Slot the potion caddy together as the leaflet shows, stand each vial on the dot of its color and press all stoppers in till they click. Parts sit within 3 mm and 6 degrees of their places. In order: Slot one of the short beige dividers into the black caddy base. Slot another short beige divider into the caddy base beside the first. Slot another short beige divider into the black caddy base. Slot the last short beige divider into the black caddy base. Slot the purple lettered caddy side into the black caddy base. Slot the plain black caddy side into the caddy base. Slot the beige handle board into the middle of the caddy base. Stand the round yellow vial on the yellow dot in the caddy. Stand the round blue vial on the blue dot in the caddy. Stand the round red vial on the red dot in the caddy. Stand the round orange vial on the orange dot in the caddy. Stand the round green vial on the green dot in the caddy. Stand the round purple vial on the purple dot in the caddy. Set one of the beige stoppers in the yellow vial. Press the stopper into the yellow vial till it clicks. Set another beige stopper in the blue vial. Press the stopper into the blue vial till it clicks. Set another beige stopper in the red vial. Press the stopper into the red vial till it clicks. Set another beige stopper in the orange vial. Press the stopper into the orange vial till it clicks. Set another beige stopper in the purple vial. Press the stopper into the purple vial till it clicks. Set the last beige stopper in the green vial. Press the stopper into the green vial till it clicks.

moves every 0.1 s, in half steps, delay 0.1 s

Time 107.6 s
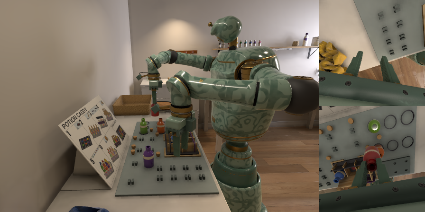C518 R495572495500600500498500600022e519512565 L518582383500600500556500583042e587529359

R580500397
R575502401
R564520415
R552540434
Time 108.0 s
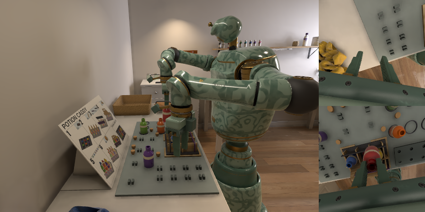C518 R511573473500600500498500600022e520509546 L518582383500600500556500583042e587529359

R533552458
R516550481
R505536496
R500518500
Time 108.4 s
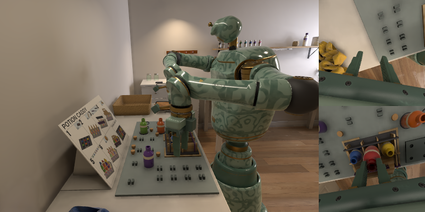C518 R517583466500600500498500600022e521514537 L518582383500600500556500583042e587529359

R500506500500498500500
hold
hold
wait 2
R506502500
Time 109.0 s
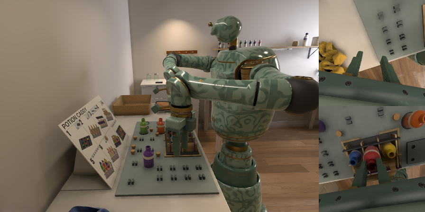C518 R517585466500600500497500600022e521516537 L518582383500600500556500583042e587529359

R513508500
R513514500
R508518501
R504528502499500498500
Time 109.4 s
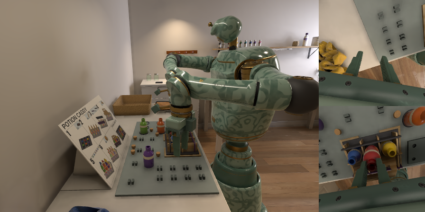C518 R519587465500600500497500600022e521516536 L518582383500600500556500583042e587529359

R503538500
R500540500
R500538500
R500530500
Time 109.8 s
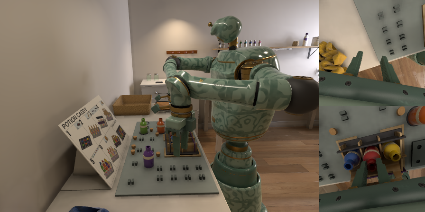C518 R519595466501600500497500600022e521521536 L518582383500600500556500583042e587529359

R502520499
R503512500
R501508502
hold
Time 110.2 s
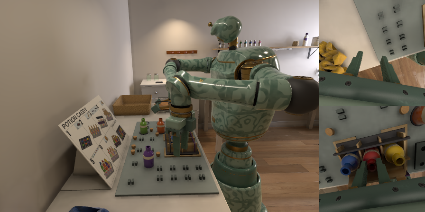C518 R519600465501600500497500600022e520525535 L518582383500600500556500583042e587529359

hold
R500498500
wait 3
R501500502500500500520
hold
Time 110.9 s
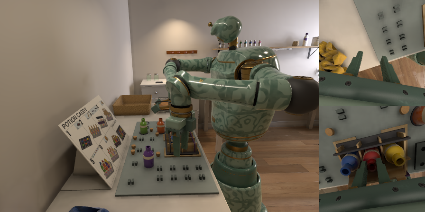C518 R519600465501600500497500600022e520525535 L518582383500600500556500583042e587529359

hold
hold
R500496500
R500488500
R500476503
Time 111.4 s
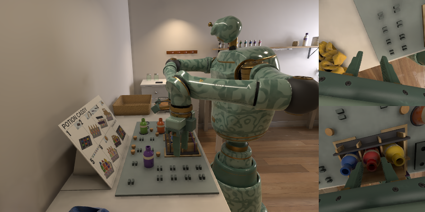C518 R519599465501600500497500600042e520525535 L518582383500600500556500583042e587529359

R498462507
R494460518
R483474538
R473490563
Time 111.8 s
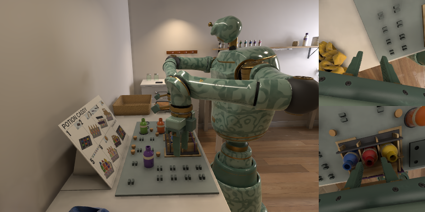C518 R518592468501600499497501600042e520520538 L518582383500600500556500583042e587529359

R460498585
R454500600
R453500604
R456500599
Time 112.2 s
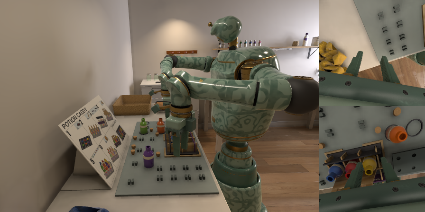C518 R509592486501600499497501600042e518519554 L518582383500600500556500583042e587529359

R461502586
R470506566
R483512541
R493512519
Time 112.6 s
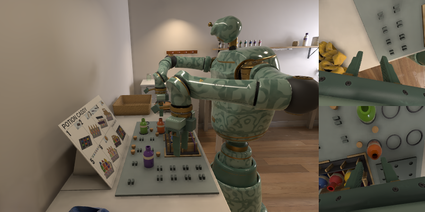C518 R501593503501600499497501600042e519520570 L518582383500600500556500583042e587529359

hold
R498500501501502502500
R500500500
hold
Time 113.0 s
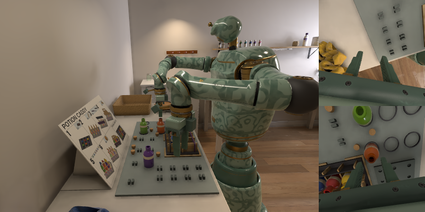C518 R500594504500600500498500600042e519521572 L518582383500600500556500583042e587529359

R502504499
R502516499
R502530499500498500500
R500534500
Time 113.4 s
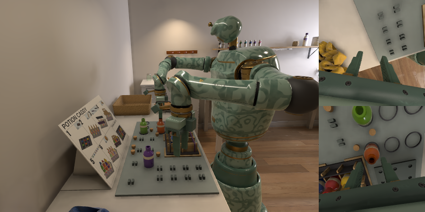C518 R501597504500600500498500600042e519522571 L518582383500600500556500583042e587529359

R500530500
R500522500
R502512499
hold
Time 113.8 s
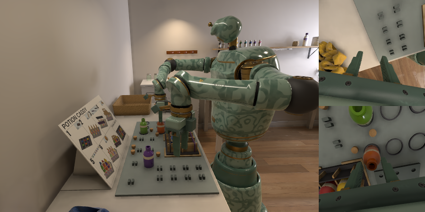C518 R500603504500600500497500600042e518526571 L518582383500600500556500583042e587529359

hold
R500500500500500500460
R500500500500500500460
R501500502500500500467
